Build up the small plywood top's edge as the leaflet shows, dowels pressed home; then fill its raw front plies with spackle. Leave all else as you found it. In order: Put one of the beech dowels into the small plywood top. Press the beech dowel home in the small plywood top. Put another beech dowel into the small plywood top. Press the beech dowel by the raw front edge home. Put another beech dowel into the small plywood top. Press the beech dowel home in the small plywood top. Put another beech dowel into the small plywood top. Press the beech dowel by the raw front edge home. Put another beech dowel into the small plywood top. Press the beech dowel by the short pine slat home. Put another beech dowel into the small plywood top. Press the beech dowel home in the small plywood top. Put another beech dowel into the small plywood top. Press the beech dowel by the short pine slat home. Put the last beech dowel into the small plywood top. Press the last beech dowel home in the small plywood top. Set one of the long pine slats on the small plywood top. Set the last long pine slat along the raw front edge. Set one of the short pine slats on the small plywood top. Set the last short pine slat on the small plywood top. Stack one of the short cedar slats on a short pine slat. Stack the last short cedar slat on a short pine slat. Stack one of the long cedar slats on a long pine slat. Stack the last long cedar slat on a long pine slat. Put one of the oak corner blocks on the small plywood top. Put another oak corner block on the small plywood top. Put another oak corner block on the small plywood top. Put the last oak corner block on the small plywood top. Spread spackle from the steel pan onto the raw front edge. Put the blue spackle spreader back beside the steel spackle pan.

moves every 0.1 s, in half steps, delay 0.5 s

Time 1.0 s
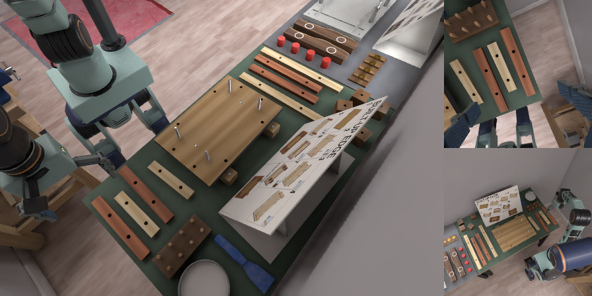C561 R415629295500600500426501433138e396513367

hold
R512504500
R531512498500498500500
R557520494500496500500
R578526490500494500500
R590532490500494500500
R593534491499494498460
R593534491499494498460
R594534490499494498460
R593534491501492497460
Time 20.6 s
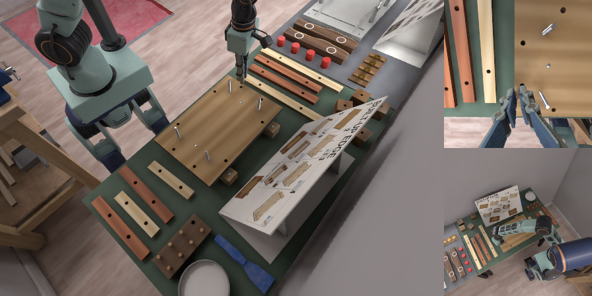C561 R507648406500600501458501409009e439525390

R500508500
R500506500
hold
hold
R500506500
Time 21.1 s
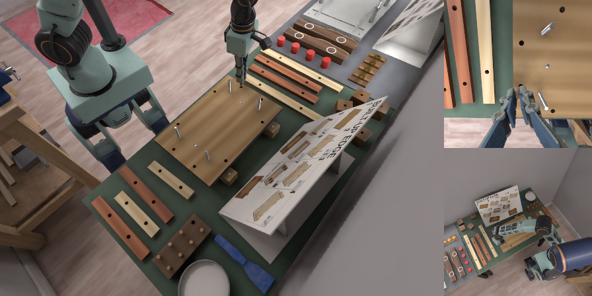C561 R506649405500600501458501409009e439525390

R500508500
hold
hold
R500498500
R500488500
R500486500
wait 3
R500500504
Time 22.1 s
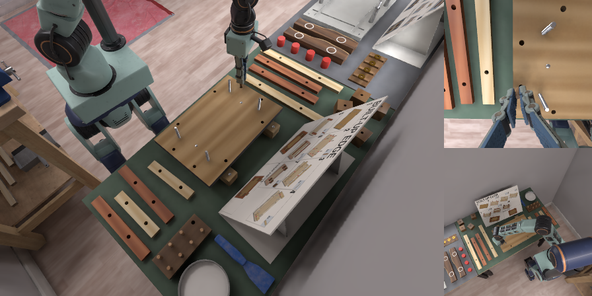C561 R506650405500600501458501409009e440525390

R501502509
R500502507
hold
R499504498
R500508500
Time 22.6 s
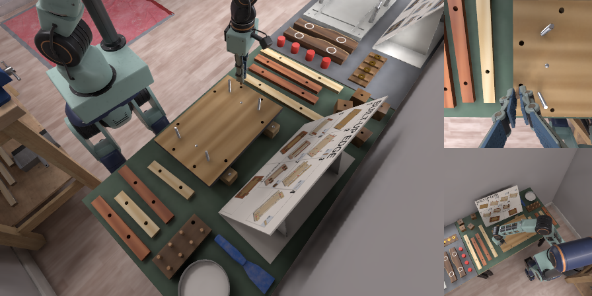C561 R506648405500600501458501409009e439525390

R500510500
R500510500
hold
hold
R500506500
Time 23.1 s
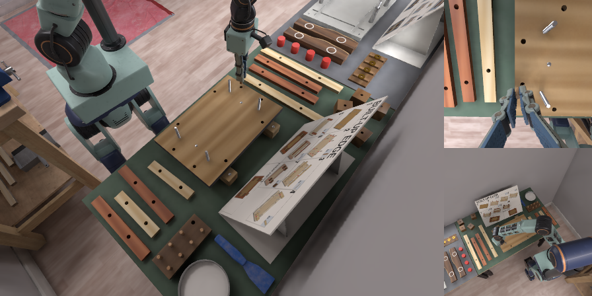C561 R506649406500600501458501409009e439525390

R500508500
hold
hold
R500498500
R500488500
R500486500
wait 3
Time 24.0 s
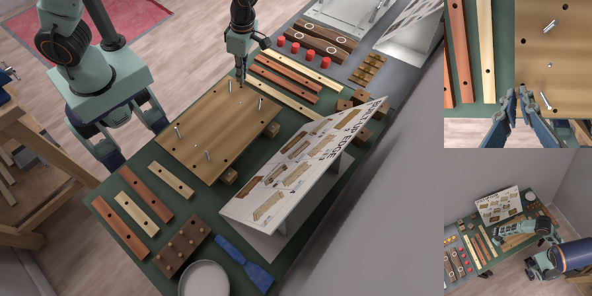C561 R506650406500600501458501409009e440525390

R501488497
R500480493499498498500
R500494488
R498516485498500501500
R500518488
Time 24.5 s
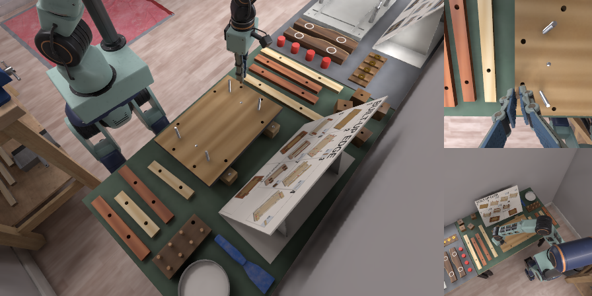C561 R506648406500600501458501409009e439525390

hold
hold
hold
R500502500
R500504500
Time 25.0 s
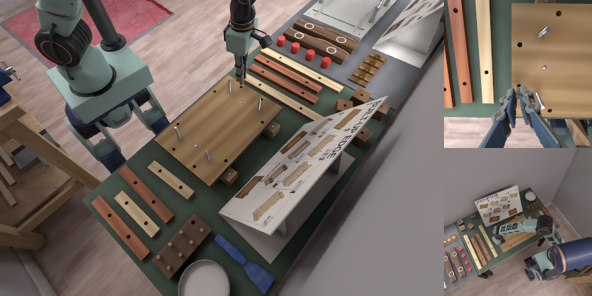C561 R506648403500600500458500409009e438524389

R500506500
R500508500
R500510500
R500510500
hold
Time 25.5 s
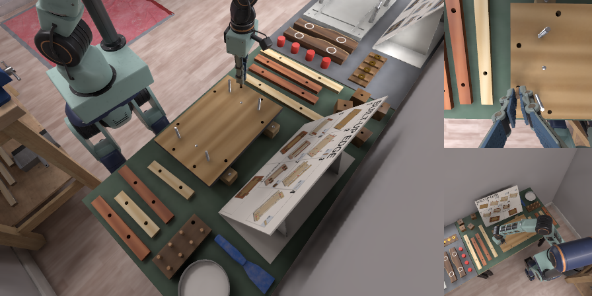C561 R506648403500600500458500409009e438524389

hold
hold
R501504502
R501508502500500500510
R501508502500500500506
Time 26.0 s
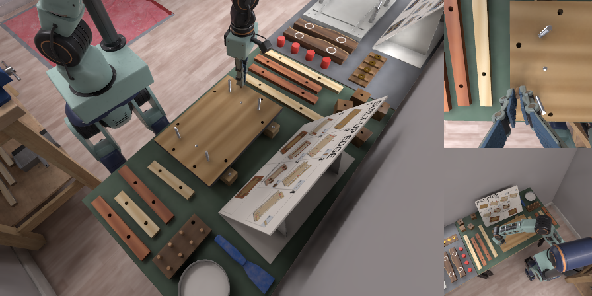C561 R506650403500600500458500409009e440525389

hold
hold
R499496498
R499482498
R497472499
R499476498
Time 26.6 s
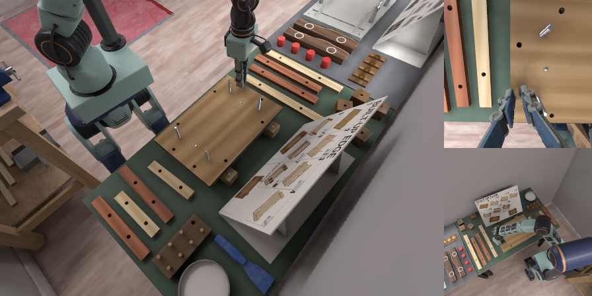C561 R506652403500600500458500409015e440526389

R499490498500500500485
hold
R500504500
R500508500
R500516500
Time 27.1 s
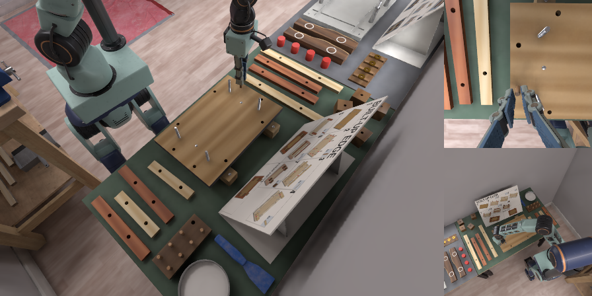C561 R506648403500600500458500409015e438524389

R500520500
R499524498
R497526499
R497528499
hold
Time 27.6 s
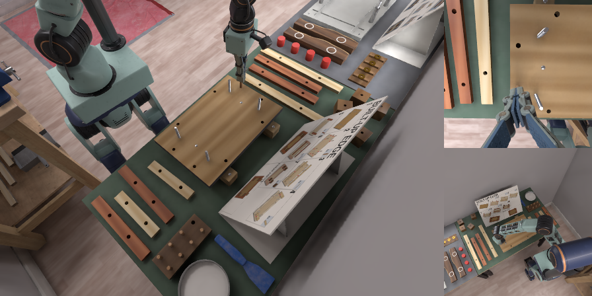C561 R506648403500600500458500409000e438524389

R499520498
R499508498
R499496498500500500520
R499484498500500500500
R500478500
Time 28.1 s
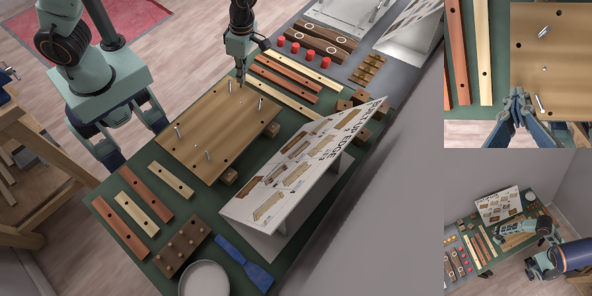C561 R506649403501600500458501409000e439525389

R500484500
R500496500
hold
hold
R500480488
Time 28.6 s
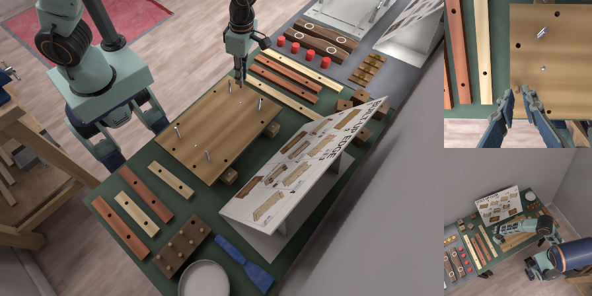C561 R506647403501600500458501409025e438524389

R501464471
R501466436
R502482406
R501494390
R501502390
R503508389
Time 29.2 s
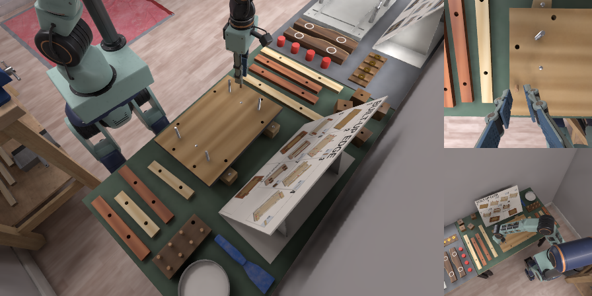C561 R506643401501600500458500409026e436523389

R502510387
R496512388
R491510389
R487510389
R485510390
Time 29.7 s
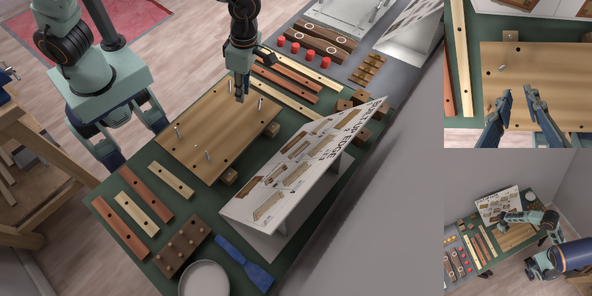C561 R507640376500600501458501409026e433522380

R477510392
R473510393
R469510395
R463512396
R456512396
